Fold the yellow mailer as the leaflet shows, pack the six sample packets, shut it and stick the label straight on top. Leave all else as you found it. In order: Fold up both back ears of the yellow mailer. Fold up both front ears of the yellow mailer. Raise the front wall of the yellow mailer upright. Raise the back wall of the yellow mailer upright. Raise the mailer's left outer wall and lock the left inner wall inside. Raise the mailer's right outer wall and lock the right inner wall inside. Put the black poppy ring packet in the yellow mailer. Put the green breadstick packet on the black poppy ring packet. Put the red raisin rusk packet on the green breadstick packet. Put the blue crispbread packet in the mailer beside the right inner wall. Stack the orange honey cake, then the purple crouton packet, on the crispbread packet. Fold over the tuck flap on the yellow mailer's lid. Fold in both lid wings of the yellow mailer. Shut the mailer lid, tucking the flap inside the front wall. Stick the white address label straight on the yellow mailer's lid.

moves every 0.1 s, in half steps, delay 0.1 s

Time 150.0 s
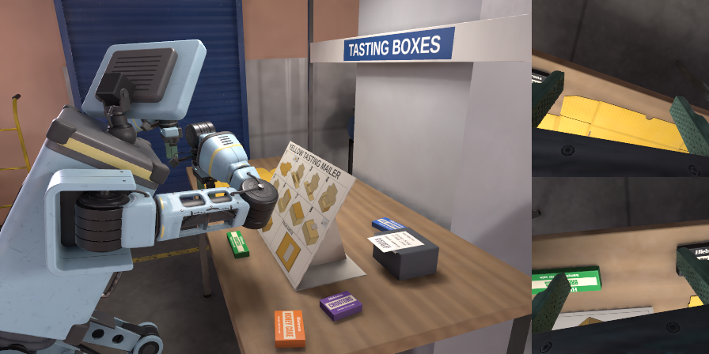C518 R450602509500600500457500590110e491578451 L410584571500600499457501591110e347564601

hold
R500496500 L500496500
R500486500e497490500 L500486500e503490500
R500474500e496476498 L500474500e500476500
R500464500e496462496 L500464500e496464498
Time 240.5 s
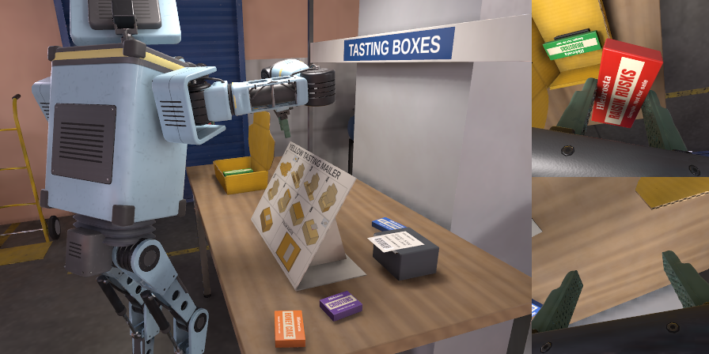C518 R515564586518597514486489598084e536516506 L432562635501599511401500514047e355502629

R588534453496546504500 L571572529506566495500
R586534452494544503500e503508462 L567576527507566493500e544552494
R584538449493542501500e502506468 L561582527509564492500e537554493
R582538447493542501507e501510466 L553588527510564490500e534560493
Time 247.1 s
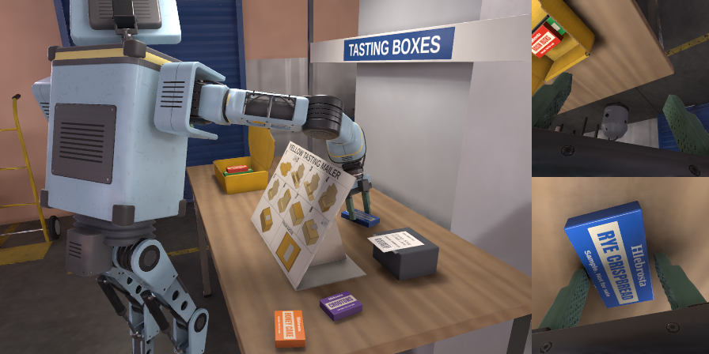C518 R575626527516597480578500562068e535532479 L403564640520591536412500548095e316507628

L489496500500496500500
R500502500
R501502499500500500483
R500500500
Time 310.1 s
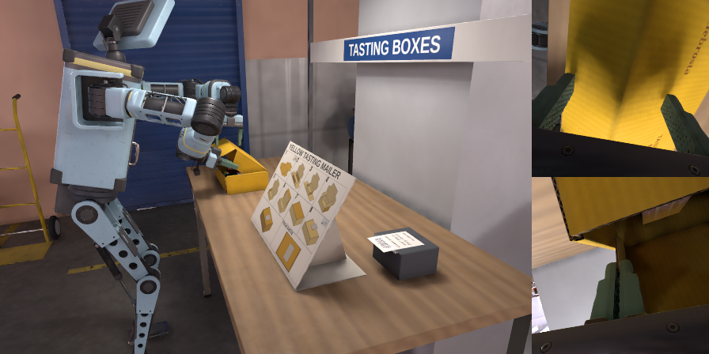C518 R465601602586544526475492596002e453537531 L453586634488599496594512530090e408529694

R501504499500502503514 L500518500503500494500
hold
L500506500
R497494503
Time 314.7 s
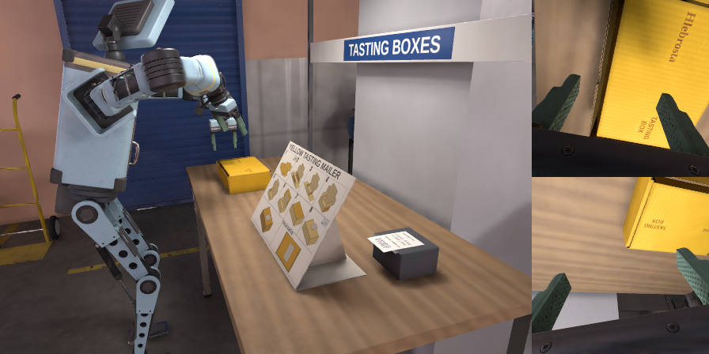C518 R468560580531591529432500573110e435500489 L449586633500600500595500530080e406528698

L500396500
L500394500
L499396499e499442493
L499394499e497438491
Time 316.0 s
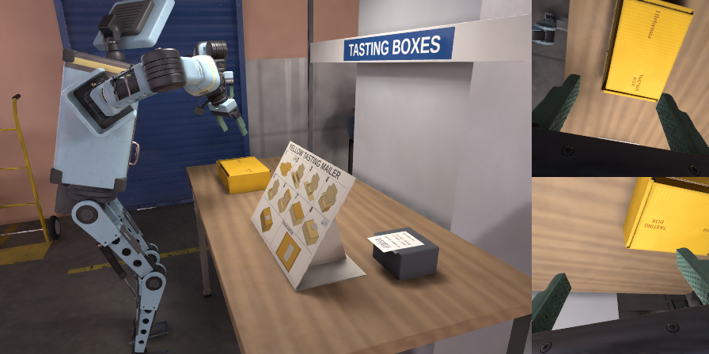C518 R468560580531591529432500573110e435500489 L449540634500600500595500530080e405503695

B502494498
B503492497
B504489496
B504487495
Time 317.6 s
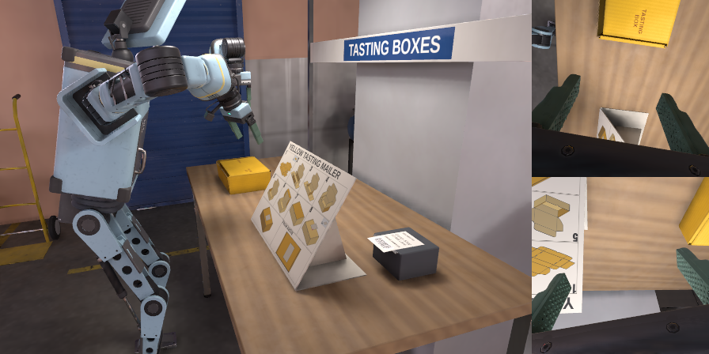C518 R485560542533591526438500579110e444500454 L471540597500600500598500522080e432503661

B511464486
B512463486
B512462485
B512461485
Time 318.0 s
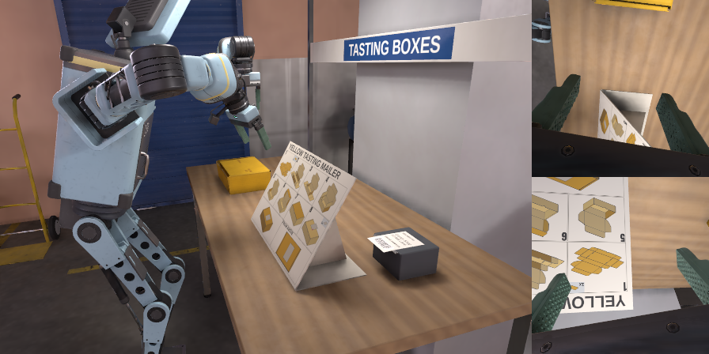C518 R491560525534591525441500581110e447501436 L479540581500600500598500518080e444503644

B512461485
B513460484
B513460484
B513459484
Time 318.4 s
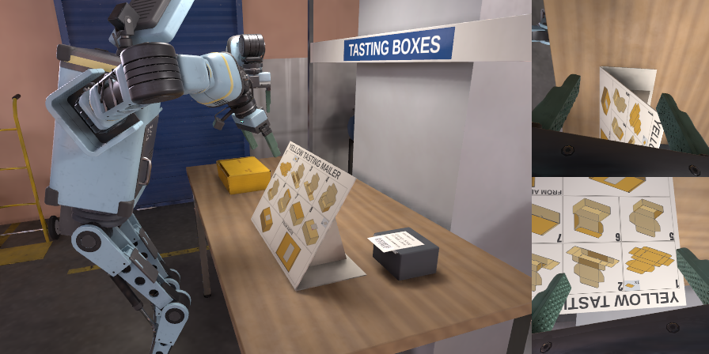C518 R498560501535591523445500584110e450501417 L489540557500600500599500513080e457503625

B513459484
B513459484
B512460485
B512460485
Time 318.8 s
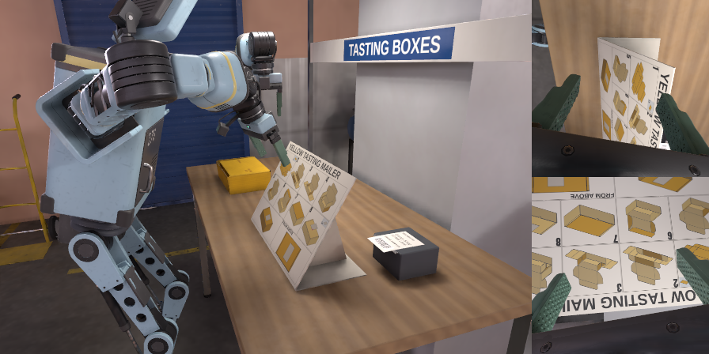C518 R504560478536591522450500586110e452501397 L498540535500600500600500508080e469503604

B513460485
B513461485
B512462485
B511462485
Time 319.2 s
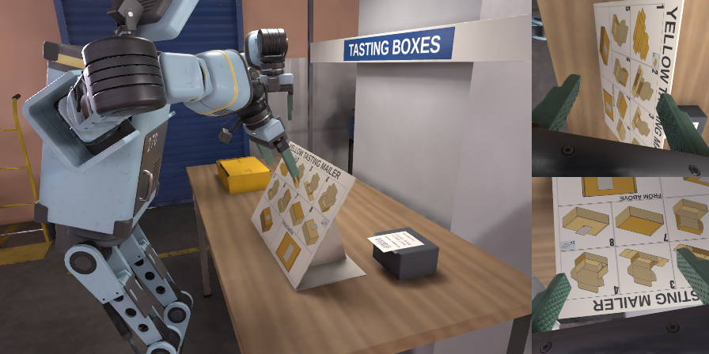C518 R509560459537591520453500588110e453500377 L504540516500600500600500504080e479503584

B511464486
B511465486
B511466486
B511467487
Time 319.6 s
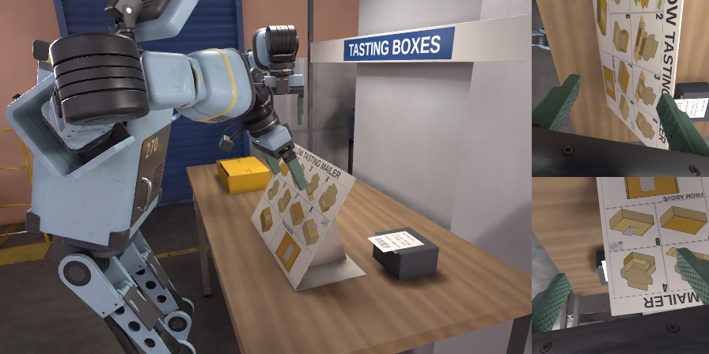C518 R512560436538591518457500590110e453500359 L511540492500600500600500499080e488503564

B510469488
B509470489
B509472489
B508474490
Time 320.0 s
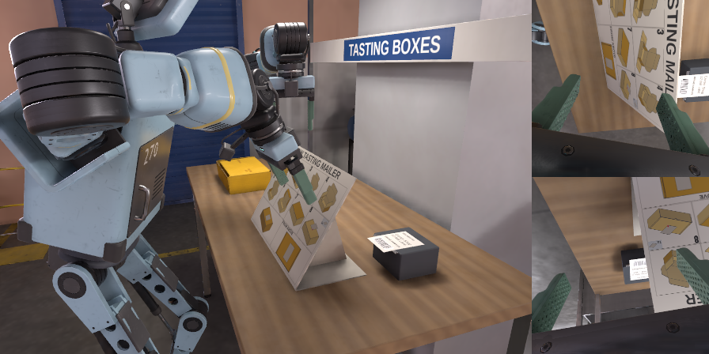C518 R515560418539591517461500592110e452501344 L515540474500600500600500495080e495503547

B508476491
B507478492
B506480492
B506482492
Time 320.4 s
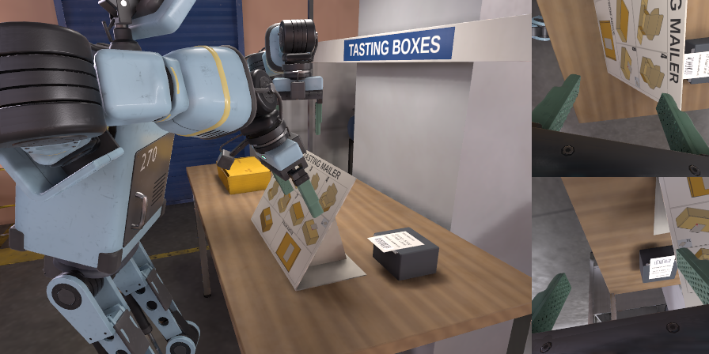C518 R516560404539591516463500593110e451501332 L518540460500600500600500493080e500503534

B505485494
B504487495
B504489496
L499500501 B503491496
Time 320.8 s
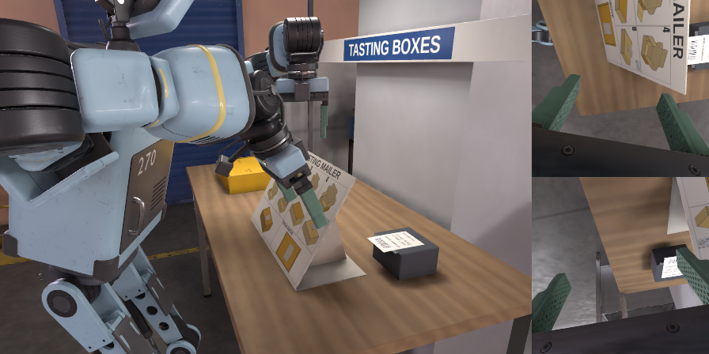C518 R516560395540591515465500594110e450501324 L520540452500600500600500491080e503503525

B502493497
B501496498
hold
hold
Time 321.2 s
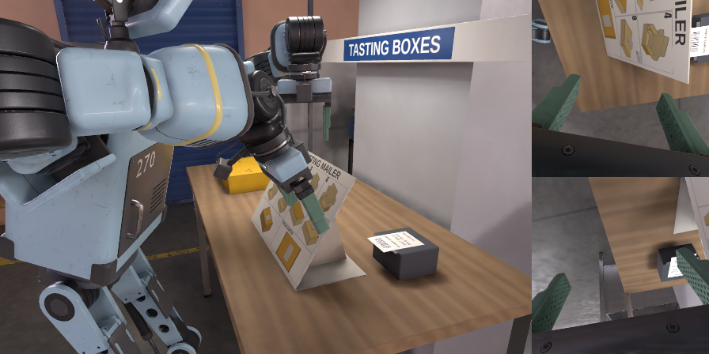C518 R517560390540591515466500594110e450501320 L521541447500600500599500490080e504503521

R529512519495474494500
R558524536489446491500
R571532540486436488500
R571530540488438487500e554508537
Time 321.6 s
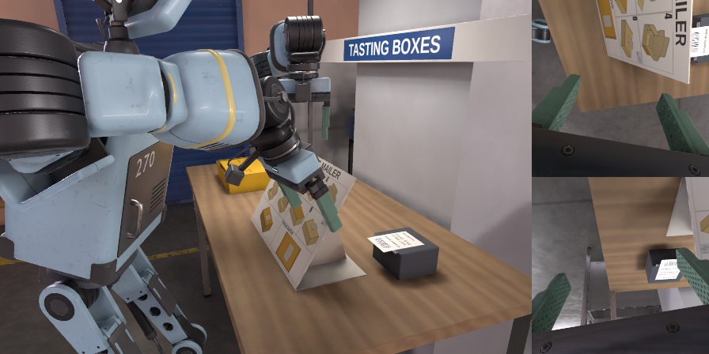C518 R522563394539590519449505586110e455501323 L520540447500600500599500490080e504503521

R570530542488438484500
R568528543488438481500
R568532543489436480500
R570528542489438477500
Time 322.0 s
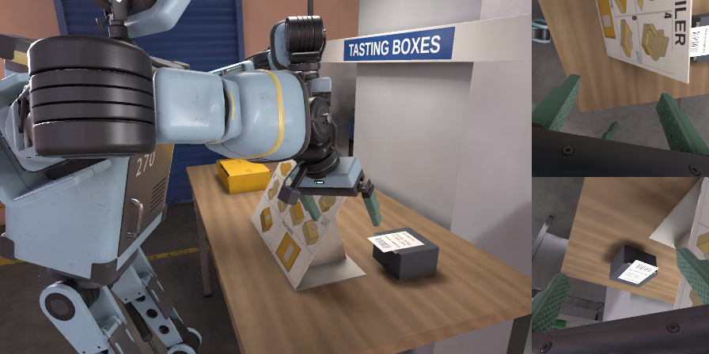C518 R536568402538588527420517558110e466505331 L520540447500600500599500490080e504503521

R571528540488438476500
R570528542488438476500e545534545
R570528542489440474500e544540547
R570528542490442471500e541548549
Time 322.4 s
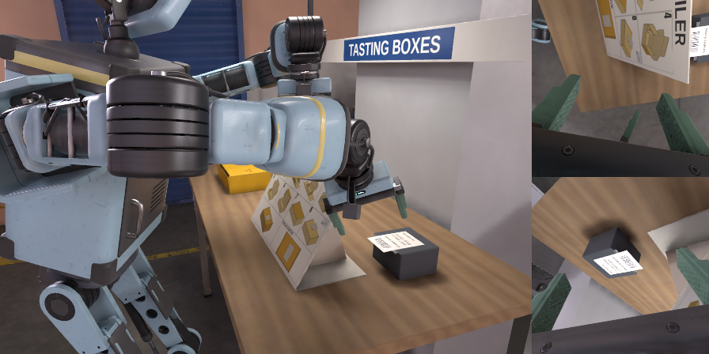C518 R552576412536585539407536508110e477512340 L521541447500600500599500490080e504503521

R571530540490442469500e538554555
R571526540490442469500e535556560
R568530540490444469500e535560569
R568530540491446467500e532560577
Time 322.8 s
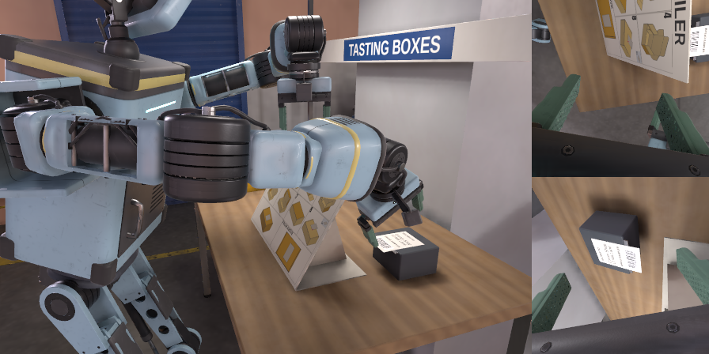C518 R567582421535580548423554467110e485523352 L520540447500600500599500490080e504503521

R561524536492452469500e526550580
R551522531494458473500e523542583
R543518525495466474500e517530583
R525512515496480484500e508516553
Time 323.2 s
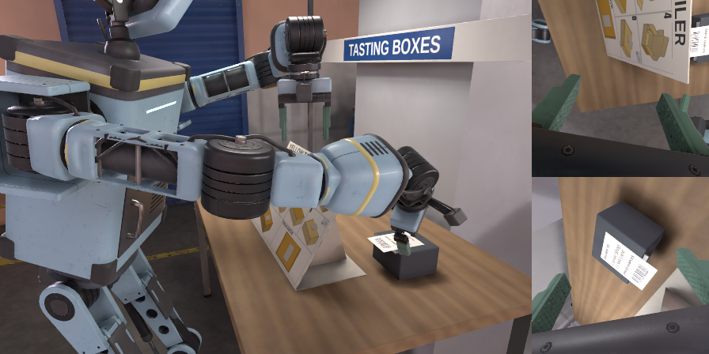C518 R580587429533576556453565440110e491534369 L521541447500600500599500490080e504503521

hold
R500504500500500500500
hold
hold
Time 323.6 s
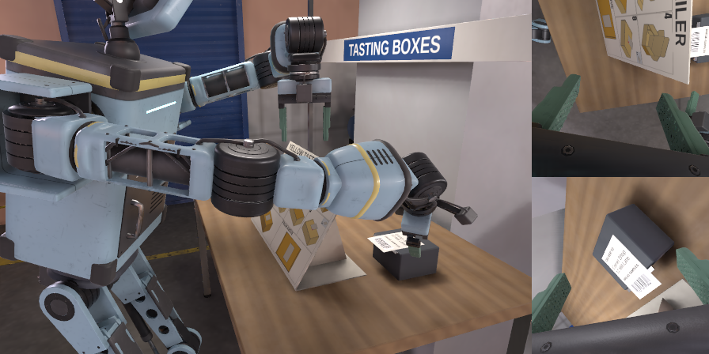C518 R583589431532575558463567435110e492537376 L521541447500600500599500490080e504503521

R483518514513502499460
R464534526527504497460
R452542528533504497460
R454536530534504495460
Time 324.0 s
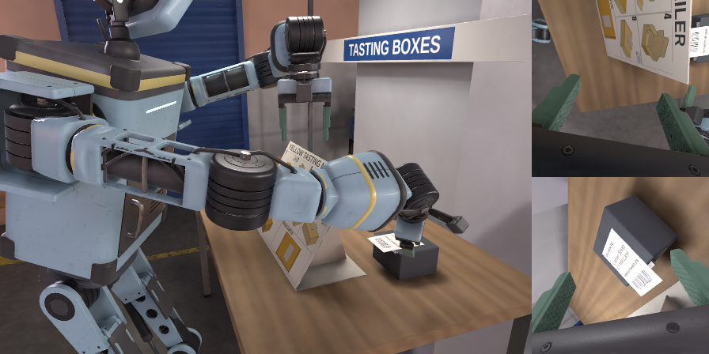C518 R580593434534569564463573442092e490542370 L521541447500600500599500490080e504503521

R455536531533504494460
R455538531531504495473
R454538530533504497500e458570485
R458538528533504497500
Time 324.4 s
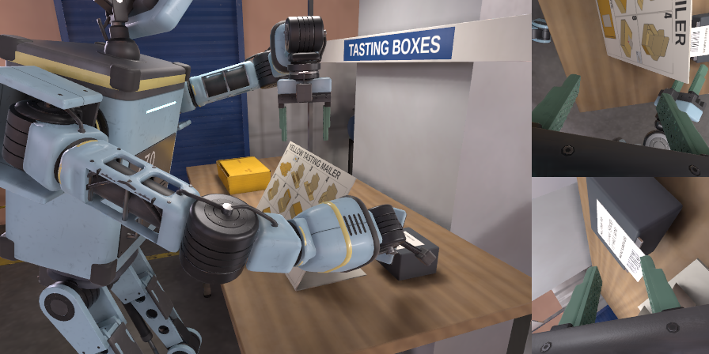C518 R571600440538552576464584460042e482556362 L520541447500600500599500490080e504503521

R481530532527504497500
R500526538521502496490
R517512533514502498500
R525504523506500500494
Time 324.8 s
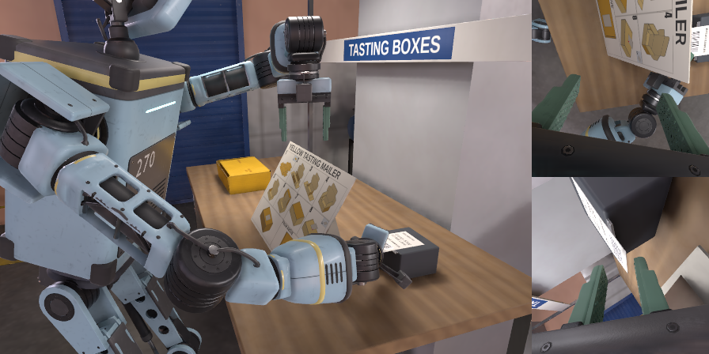C518 R565607448541532585466592482026e476570367 L520540447500600500599500490080e504503521

R519494512500500500500
hold
hold
R500498500
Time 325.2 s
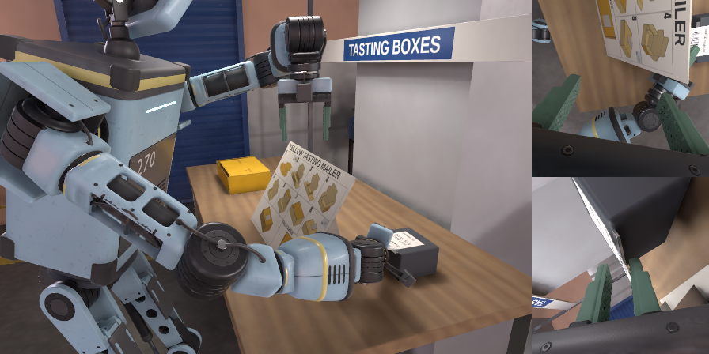C518 R568607451542530586466593484020e477570373 L521540447500600500599500490080e504503521

R500498500
R500500500500500500480
hold
hold
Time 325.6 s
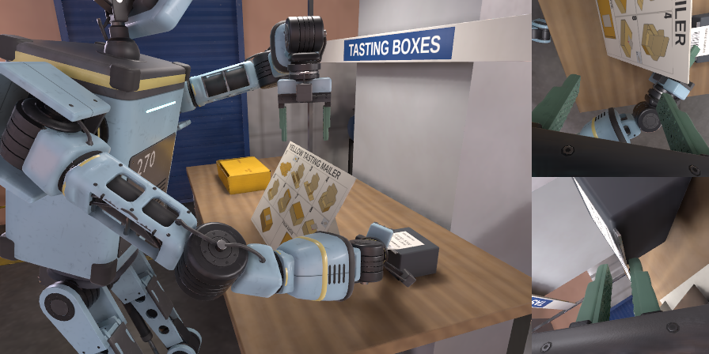C518 R568607451542531586466592484013e477570373 L521541447500600500599500490080e504503521

hold
hold
hold
R499500499
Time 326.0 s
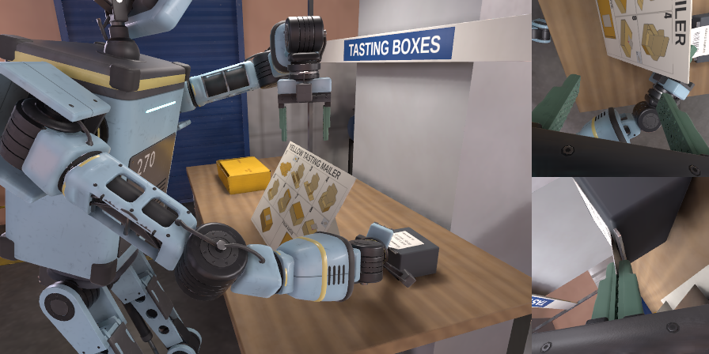C518 R568607451542530586466593484000e477570373 L520541447500600500599500490080e504503521

R496488498
R492468497
R492434497e507464449
R489412494e513448441
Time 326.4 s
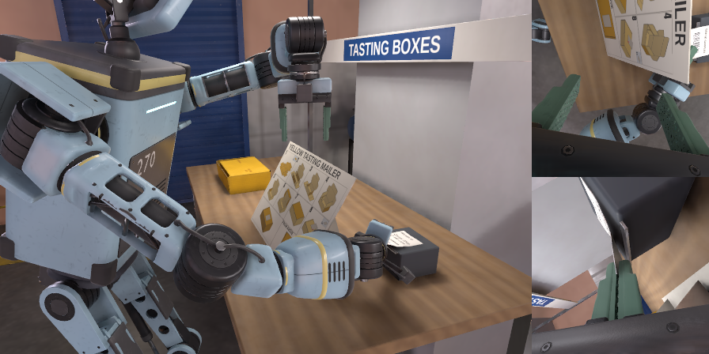C518 R568604451542530586466593484000e477569370 L521541447500600500599500490080e504503521

R495418489e510452452
R502446484e506468472
R503474489
hold
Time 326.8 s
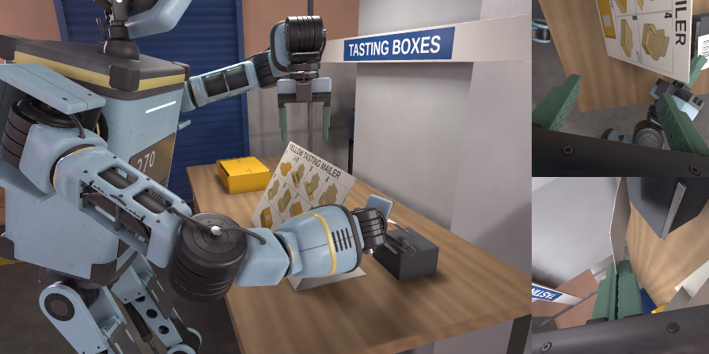C518 R566588448542531585466592484000e479560360 L520541447500600500599500490080e504503521

hold
hold
R493478463493502501500
R482454426486506505500
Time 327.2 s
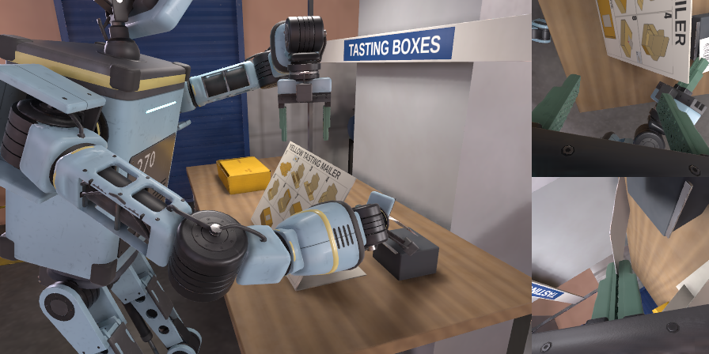C518 R567587448542531586466592484000e479559359 L520541447500600500599500490080e504503521

R476442410481510507500e484406408
R468444417480510508500e481396416
R464440427477510508500e477388429
R455438435476510509500e471382440
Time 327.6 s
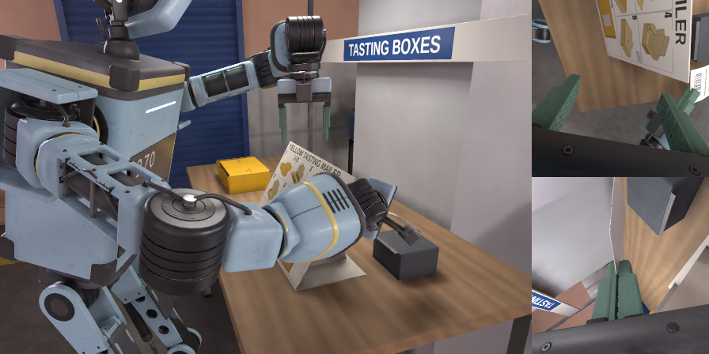C518 R562576431546542578461588475000e476542342 L520540447500600500599500490080e504503521

R445432447474510508500
R435436460474512508500
R429436477476512509500
R425434488477510508500
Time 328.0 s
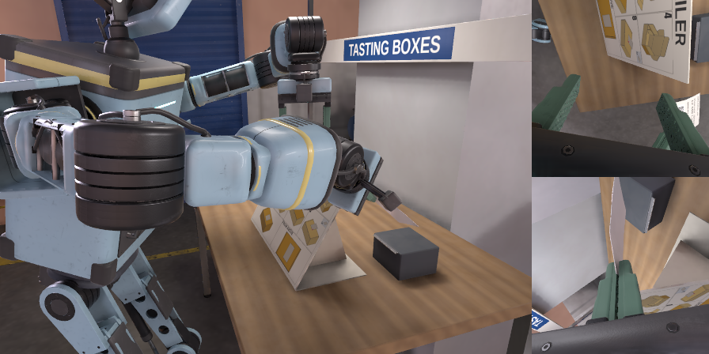C518 R550563419549558565453580463000e469517330 L520541447500600500599500490080e504503521

R422434496480508508500
R419436502481508507500e468436492
R418436506483506505500
R418438509484506507500
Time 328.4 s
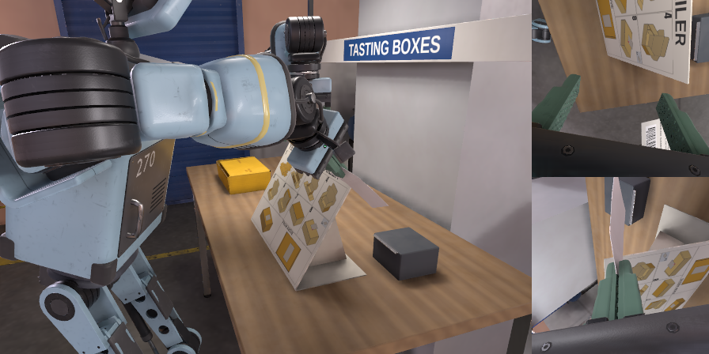C518 R534549417550569552446572456000e461502327 L521541447500600500599500490080e504503521

R416438510486506505500
R422442510487504504500
R450464506491502503500
R483488502
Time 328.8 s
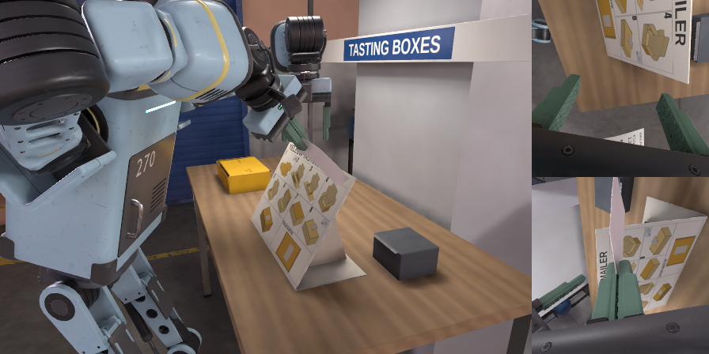C518 R516535419550576543442565452000e455492326 L520541447500600500599500490080e504503521

hold
hold
hold
hold
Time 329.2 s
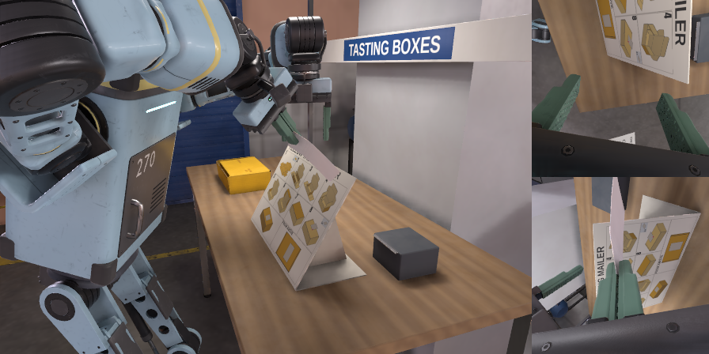C518 R514534419549577541441564451000e454491326 L521541447500600500599500490080e504503521

R499498501
R499498501
hold
hold
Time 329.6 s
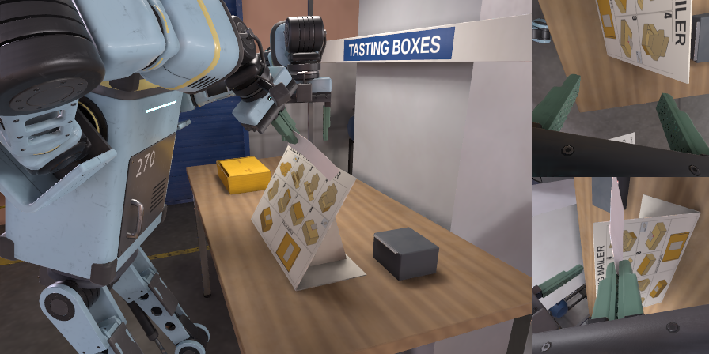C518 R514534420549577541442564451000e454491327 L521541447500600500599500490080e504503521

hold
B499503501
B497506503
B496510505
B495513507
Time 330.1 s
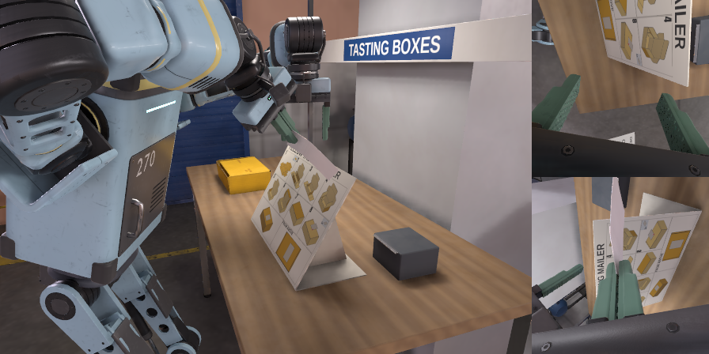C518 R514534422549577542442564450000e454491328 L520541449500600500600500490080e504503522

B493517508
B492520509
B491522511
B490525512
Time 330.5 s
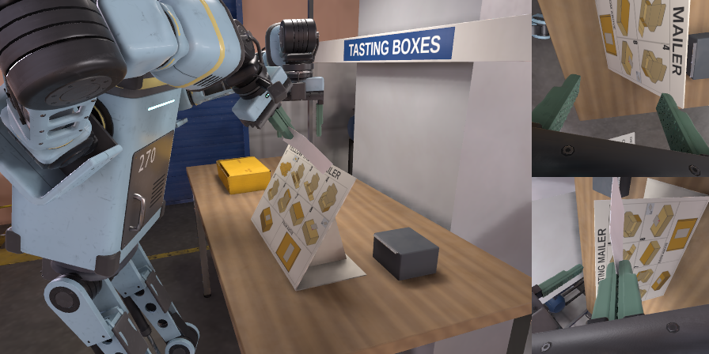C518 R512534432548577543443564449000e455491336 L518541460500600500600500493080e500503532

B488527513
B487530514
B487532516
B486534517
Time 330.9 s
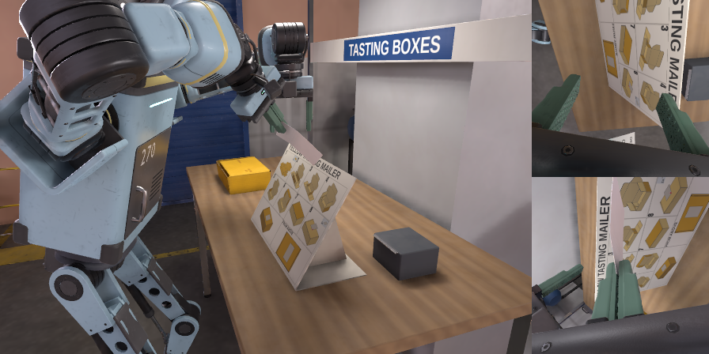C518 R509534449546577545445564447000e456491350 L513541477500600500600500497080e493503547

B485535517
B485536518
B484537518
B484539519
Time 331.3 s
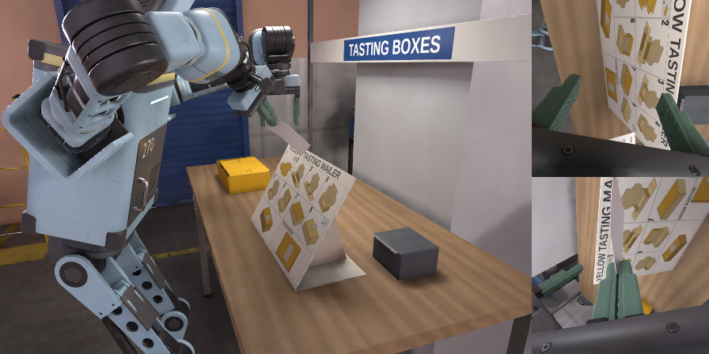C518 R504534471544577547448564444000e456491368 L507541499500600500600500502080e483503567

B484539519
B483539519
B483539519
B484539519
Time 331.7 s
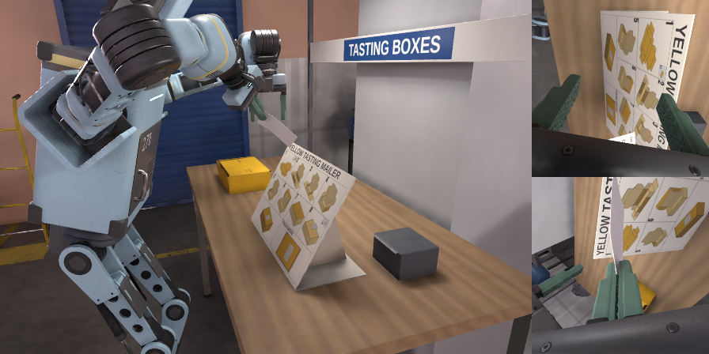C518 R497534494541577550452564441000e455491389 L498541522500600500600500508080e470503589

B485538518
B485536518
B485535517
B485534516
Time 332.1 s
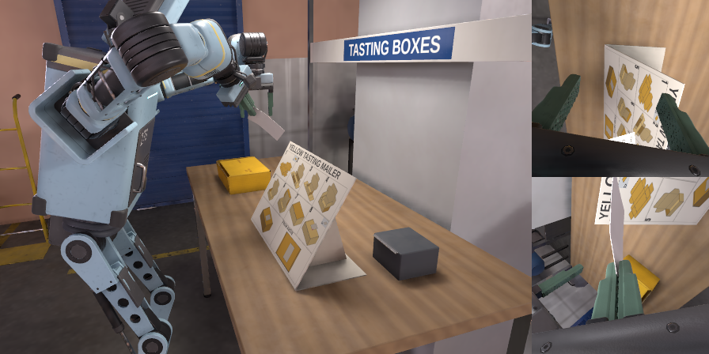C518 R489534515538577552455564438000e453491408 L489541544500600500599500514080e457503609

B486533516
B488530515
B489528514
B489526512
